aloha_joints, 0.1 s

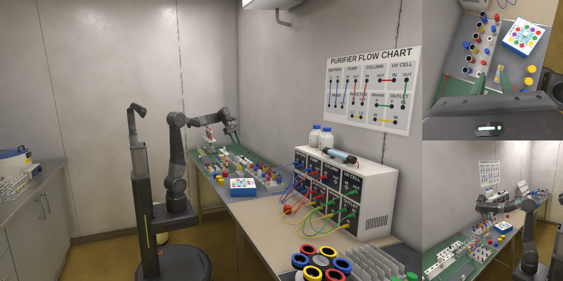R joints -23 13 74 -30 89 94, 515 9 265, 25 -44 -86, -94 -33 -10, 32. Torso joints 306. Base. Camera -125 -1564 683, 27 94 -23, 96 -29 -4
[-0.398, 0.228, 1.287, -0.527, 1.557, 1.644, 0.29, 0.306, 0.000, 0.000, 0.000]

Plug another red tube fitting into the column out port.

[-0.397, 0.227, 1.287, -0.527, 1.557, 1.644, 0.29, 0.306, 0.001, 0.043, 0.000]
